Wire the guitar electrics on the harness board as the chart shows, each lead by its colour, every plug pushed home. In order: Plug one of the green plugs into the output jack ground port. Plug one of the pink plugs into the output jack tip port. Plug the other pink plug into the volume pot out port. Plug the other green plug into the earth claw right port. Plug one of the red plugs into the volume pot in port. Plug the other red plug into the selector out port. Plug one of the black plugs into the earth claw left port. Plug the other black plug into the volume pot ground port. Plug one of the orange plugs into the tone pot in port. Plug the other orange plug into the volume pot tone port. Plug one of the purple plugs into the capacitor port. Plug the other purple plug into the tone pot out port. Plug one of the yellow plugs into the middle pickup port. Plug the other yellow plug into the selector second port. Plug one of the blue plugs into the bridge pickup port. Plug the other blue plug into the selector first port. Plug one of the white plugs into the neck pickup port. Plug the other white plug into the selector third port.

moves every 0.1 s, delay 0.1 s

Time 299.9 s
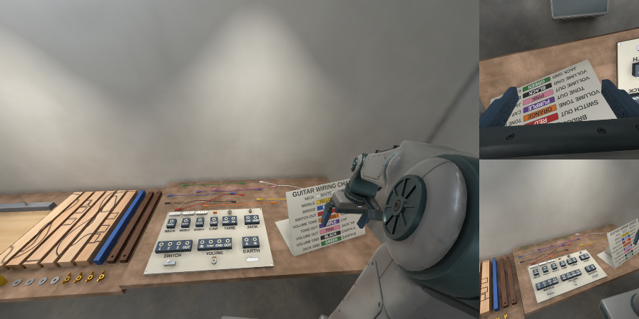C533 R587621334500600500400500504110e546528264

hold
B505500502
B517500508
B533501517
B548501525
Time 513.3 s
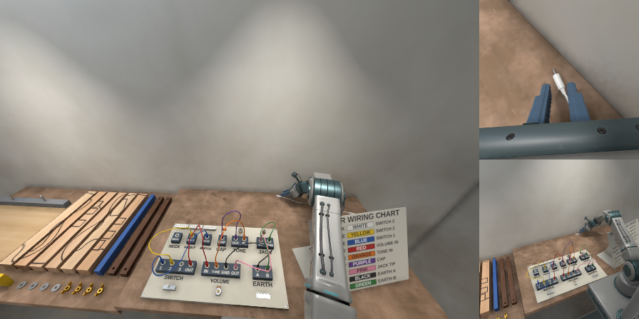C533 R568684438446573543563500578021e570596344

R492519506
R497514503
R500507501
R501502500500500499500
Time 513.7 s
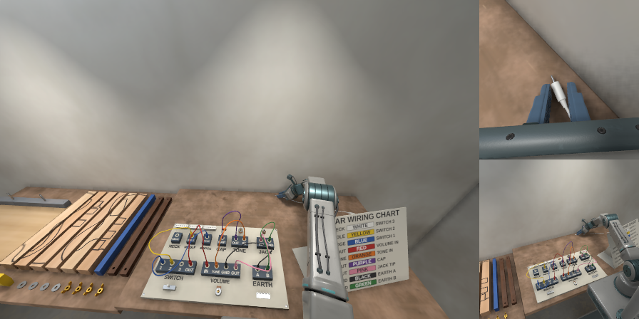C533 R564691441446573543563500578021e569603346

hold
hold
R500500500500500500480
hold
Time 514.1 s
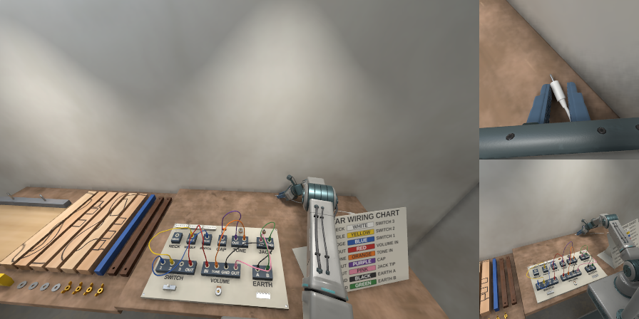C533 R565692441447573543563500578021e569603346

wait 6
R500501500
hold
hold
R494490498501496499500e493492500
R488480496503492497500
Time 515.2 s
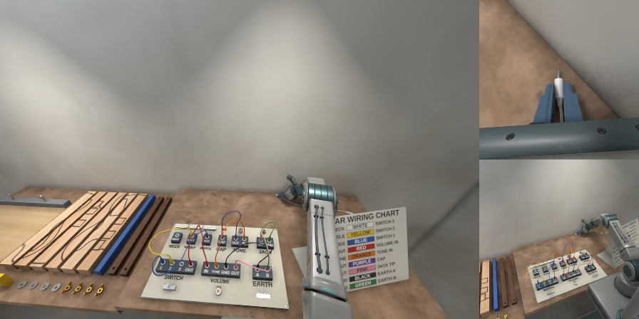C533 R564692441447573543563500578010e569603346

R483476495505487494500
R481481494506484493500
R481487494507482493500
R479489494507482493500
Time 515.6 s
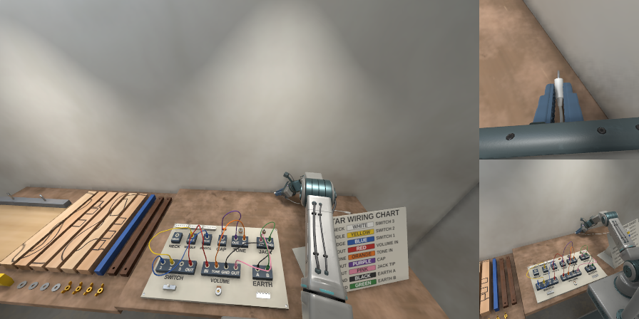C533 R559684439445574539549491586010e565596346

R478492493507482493500
R477493493508482493500
R478495492508482494500
R477495493508482494500
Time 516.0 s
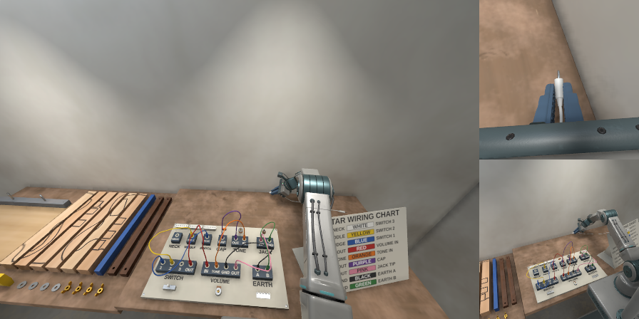C533 R550681436444576533525478594010e562591345

R477497493507482494500
R476498493507482495500
R477497493507482495500
R476497493508482495500
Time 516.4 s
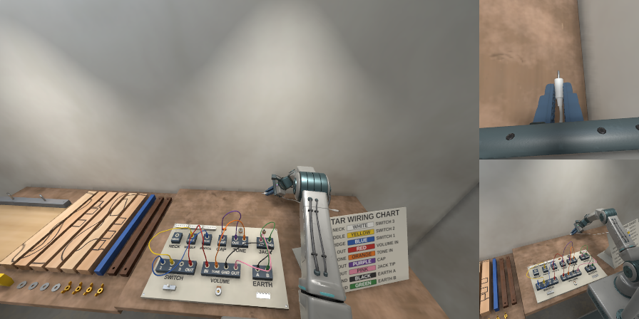C533 R541679433442577527499466594010e558589344

R476497493508481496500
R476498492508482496500
R476497493508482496500
R475497492508482496500
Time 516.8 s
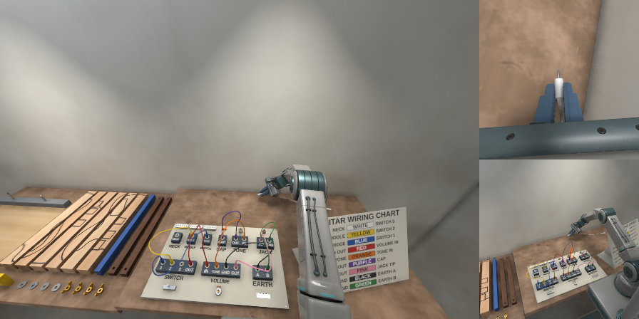C533 R532678430441578521474457586010e555587344

R476497492508481497500
R476498492508481497500
R475497493508481498500
R475497493508482498500
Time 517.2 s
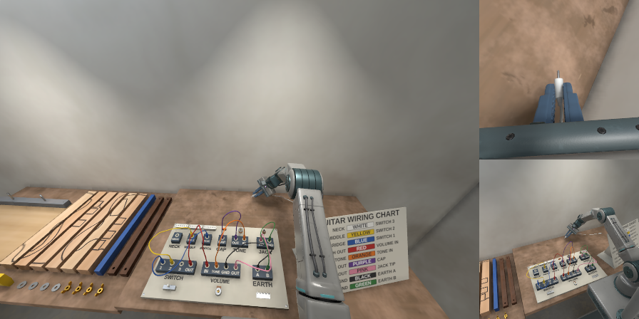C533 R522677427440579515451449571010e551585344

R475497492509482498500
R476498492509482498500
R475498492509481499500
R475498492508481499500
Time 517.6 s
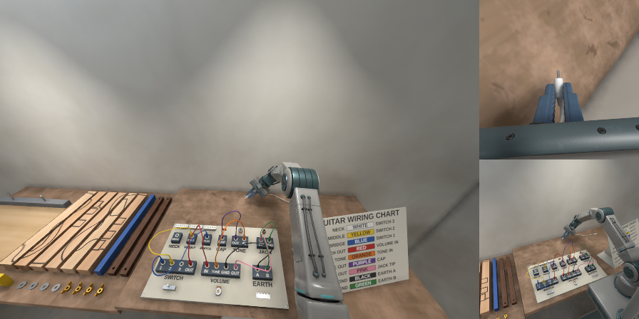C533 R512676424439579509434444549010e548584344

R475497492508482499500
R474497491508482499500
R475497491509481500500
R474498492509481500500
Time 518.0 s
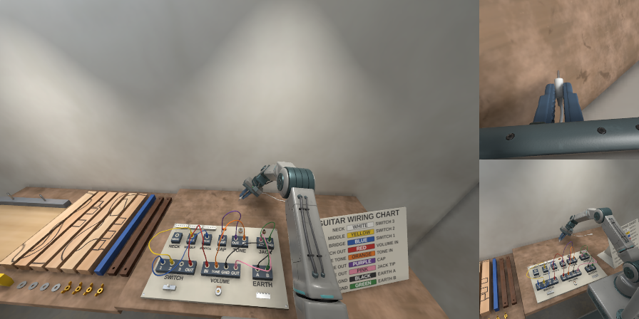C533 R502675421439579502423440524010e545584344

R475497492509482500500
R474497491508482501500e488501501
R475497490508482501500
R475498490508481502500
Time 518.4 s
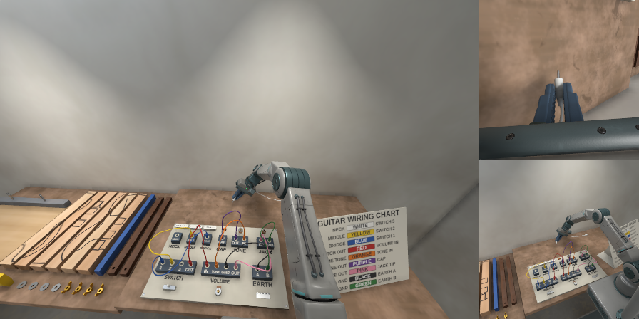C533 R491674417439579496421439496010e541584344

R475498491509481502500
R475497491509482502500
R475497490509482502500
R475497490509482502500
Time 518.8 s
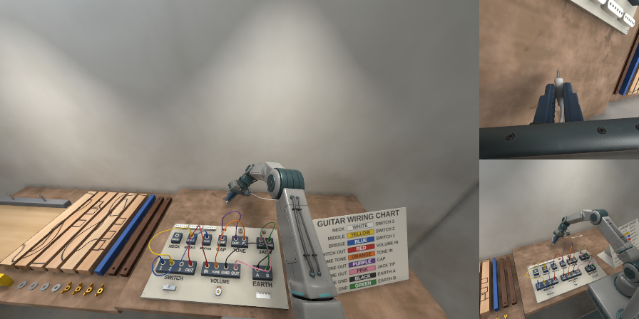C533 R481674413439578490427439469010e537586345

R475497489509482503500
R475496489508482503500
R476495488508482504500
R477494488508482504500
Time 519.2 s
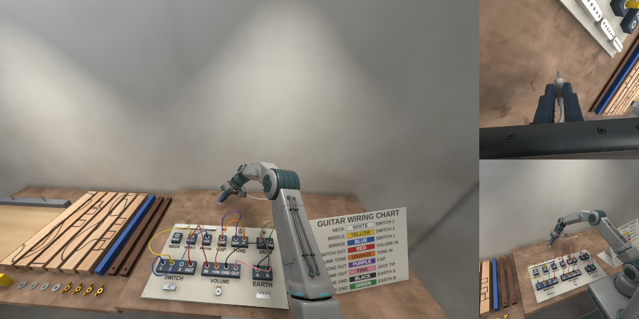C533 R471672409439578484441442444010e534587345

R478494486509482504500
R478493485509482504500
R479492484509482505500
R480491484508482505500
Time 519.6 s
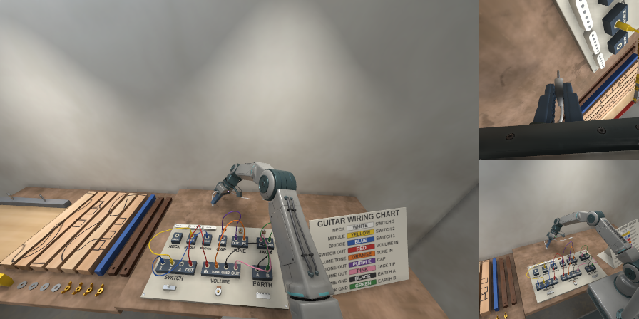C533 R462670404440577478460447425010e531587345

R482491484508482505500
R482490483508482506500
R483490482508482506500
R483489482508482506500
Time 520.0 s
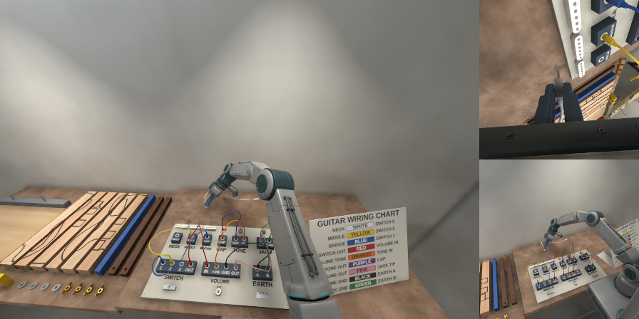C533 R455667397440575472485455412010e529586344

R483490481508483507500
R484491481508483507500
R484494480508483507500
R484496480509483507500
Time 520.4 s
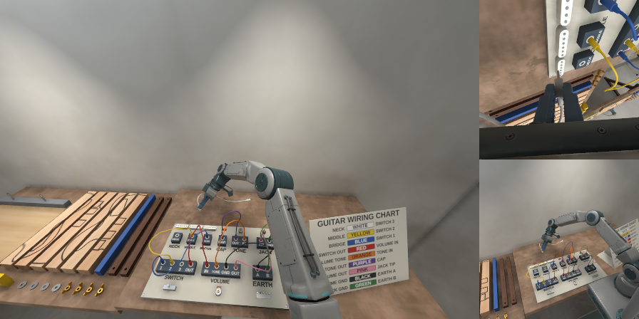C533 R448663389441573466510465407010e528584343

R484503480508483508500
R485507482508483508500
R486513484508483508500
R487515485508483509500
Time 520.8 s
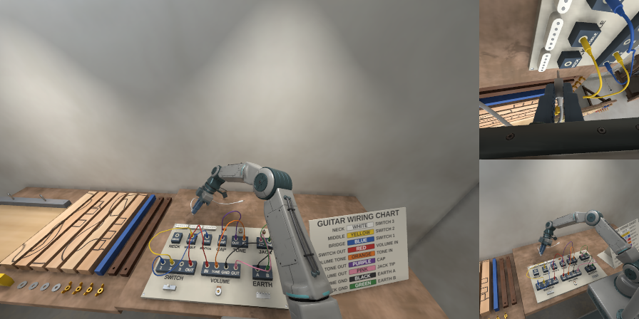C533 R442663382442571460536478409010e527585344

R487516485508483509500
R487515486507484509500
R481515482507485508500
R477515478506488507500e486509500
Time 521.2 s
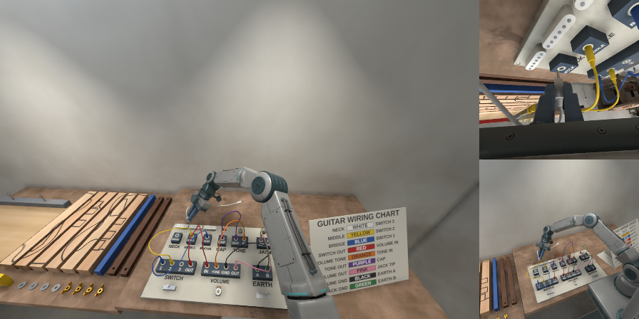C533 R436669376444569454558493419010e525591346

R472513474504493504500
R473510475
R482506483
R493502494
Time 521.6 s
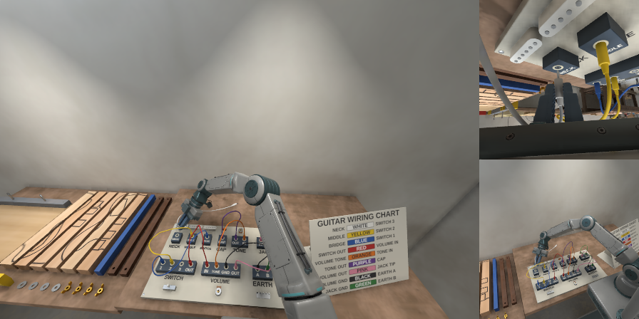C533 R426675366445568452567502426010e519594345

hold
hold
hold
R500501500499499500500
R500503500498499500500
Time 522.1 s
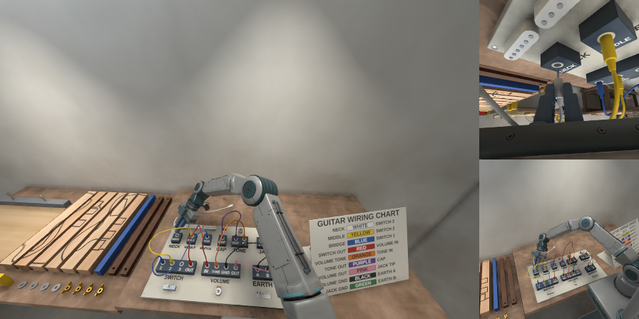C533 R424675365445568452567502426010e518594345

R500505500
R500505500
R501506500
R500508500
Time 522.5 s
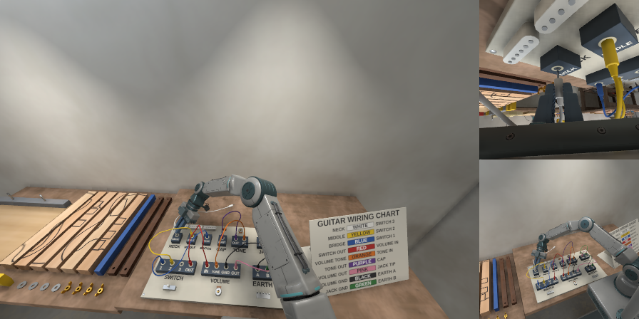C533 R424677365445567450567500426010e517596345

R500510500
R500510500500500499500
R499512499
R498513498
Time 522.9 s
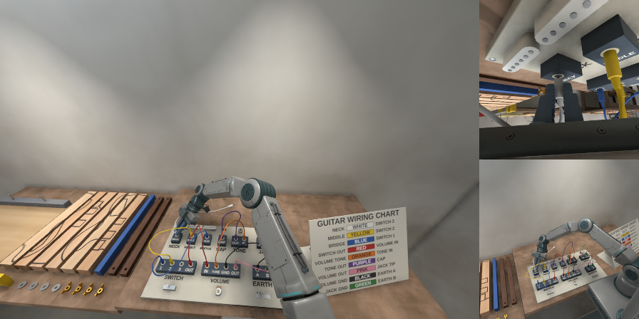C533 R424680365445567450567500426010e516598346

R498511498
R498510498
hold
hold
R500505499500500500500
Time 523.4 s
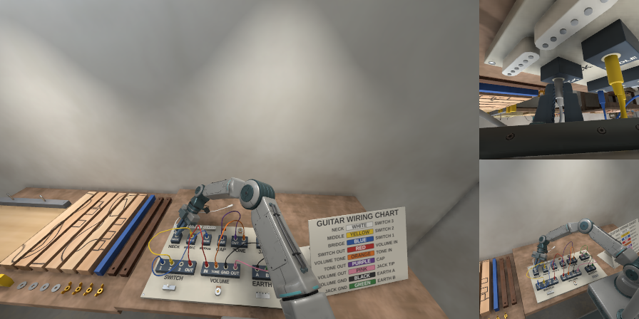C533 R423681365445567450567500426010e516600347

R501500500500500500511
R501499500
R500499500
hold
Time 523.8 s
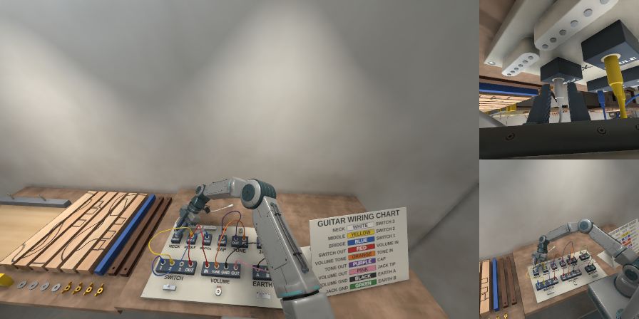C533 R424681365444566450567500426021e517599346

R501498502
R509489509
R519478517
R525471522501500497500
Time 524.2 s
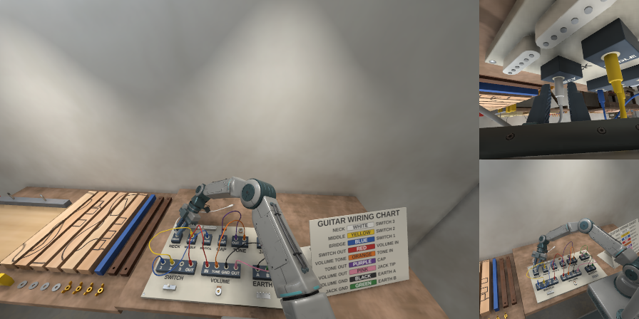C533 R425679366445566450567500426021e518598346

R525470522503500492500
R521472520505501486500
R518474518506501483500
R517476516506501482500
